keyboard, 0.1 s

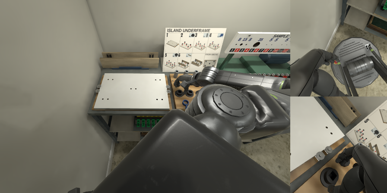R 223 525 431, 0 100 0, -34 0 94, 55, tips 15 12 124, 24 82 125, 6 82 125, -10 40 66, -22 39 60. L -179 628 -104, 68 71 -17, 56 -66 -51, 96, tips 15 12 123, 21 -106 124, 4 -106 125, -13 -107 122, -28 -104 102. Base. Head -46 54. Camera 1418, 1 81 58, 100 -1 0

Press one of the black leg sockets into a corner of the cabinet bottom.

R> d1 f6 s1 x10 thumb 0 3 0 index 0 -3 0 middle 0 -3 0
